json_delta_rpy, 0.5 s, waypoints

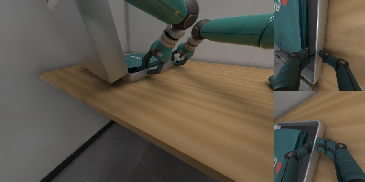R 817 -248 31, 71 5 -71, -41 -78 -47, 4, tips 0 -20 146, 12 0 142, -12 1 143. L 640 -55 32, 45 33 -83, -59 -59 -55, 1, tips 0 5 144, 12 -13 146, -12 -12 146. Base. Head 0 30. Camera 193 0 179, 87 0 -50, 0 -100 0

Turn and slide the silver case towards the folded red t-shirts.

{"right": {"position": {"x": -3.0, "y": -2.7, "z": -0.2}, "rotation": {"roll": 0.5, "pitch": -0.5, "yaw": 0.4}, "grip": 0.00, "thumb": {"thumb_x": 0.0, "thumb_y": 32.0, "thumb_z": -17.5}, "index": {"index_x": 0.0, "index_y": -13.4, "index_z": -7.1}, "middle": {"middle_x": 0.0, "middle_y": -16.7, "middle_z": -9.4}}, "left": {"position": {"x": -1.5, "y": -1.2, "z": 0.0}, "rotation": {"roll": 0.3, "pitch": -0.3, "yaw": -0.1}, "grip": 0.00, "thumb": {"thumb_x": 0.0, "thumb_y": -17.4, "thumb_z": -8.4}, "index": {"index_x": 0.0, "index_y": 28.1, "index_z": -17.0}, "middle": {"middle_x": 0.0, "middle_y": 26.8, "middle_z": -15.9}}, "base": {"forward": -8.0, "left": 25.3, "turn_left": -2.5}}
